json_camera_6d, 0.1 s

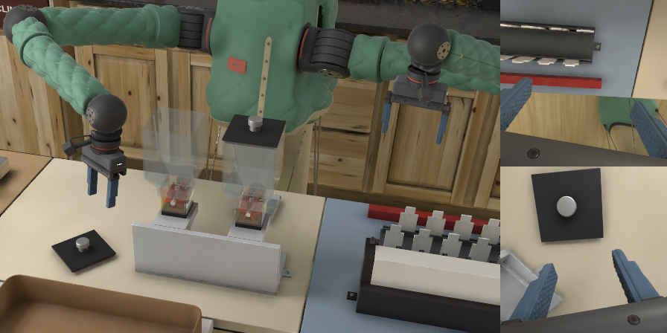R -349 69 1553, -15 90 41, -73 -38 57, 62. L 363 -77 1481, -4 85 53, -93 -22 29, 110. Camera 1012, 4 -85 -53
{"right": {"position": [-0.349, 0.069, 1.553], "rotation": [-0.671, 0.213, -0.710, -0.726, -0.384, 0.571], "gripper": 0.062}, "left": {"position": [0.363, -0.077, 1.481], "rotation": [-0.364, 0.480, -0.798, -0.931, -0.221, 0.291], "gripper": 0.110}}

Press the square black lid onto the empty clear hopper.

{"right": {"position": [-0.374, 0.107, 1.535], "rotation": [-0.742, 0.262, -0.618, -0.665, -0.413, 0.623], "gripper": 0.062}, "left": {"position": [0.363, -0.077, 1.481], "rotation": [-0.364, 0.480, -0.799, -0.931, -0.221, 0.291], "gripper": 0.110}}
